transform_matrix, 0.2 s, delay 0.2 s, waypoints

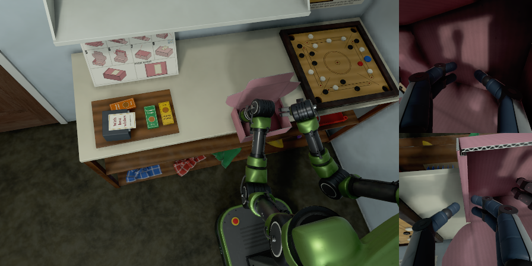R 572 -113 845, 40 6 -91, -4 100 5, 19, tips 0 -19 145, 12 18 146, -12 18 146. L 584 35 790, 14 -47 -87, 24 87 -43, 30, tips 0 24 145, 12 -23 146, -12 -23 147. Base. Camera 166 510 1900, 34 -17 -93, -24 -97 9
right matrix: -0.914 -0.039 0.404 0.572 -0.015 0.998 0.062 -0.113 -0.405 0.050 -0.913 0.845; gripper: 0.019; thumb: 0.000 -0.019 0.145; index: 0.012 0.018 0.146; middle: -0.012 0.018 0.146
left matrix: -0.961 0.242 0.135 0.584 0.154 0.871 -0.467 0.035 -0.231 -0.428 -0.874 0.790; gripper: 0.030; thumb: 0.000 0.024 0.145; index: 0.012 -0.023 0.146; middle: -0.012 -0.023 0.147
base: 0.000 0.000 0.000

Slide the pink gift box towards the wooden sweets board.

right matrix: -0.941 -0.019 0.337 0.569 -0.017 1.000 0.011 -0.109 -0.337 0.004 -0.941 0.794; gripper: 0.010; thumb: 0.000 -0.016 0.145; index: 0.012 0.014 0.146; middle: -0.012 0.014 0.146
left matrix: -0.963 0.239 0.122 0.582 0.156 0.869 -0.469 0.036 -0.218 -0.433 -0.875 0.778; gripper: 0.051; thumb: 0.000 0.045 0.148
base: 0.000 0.000 0.001
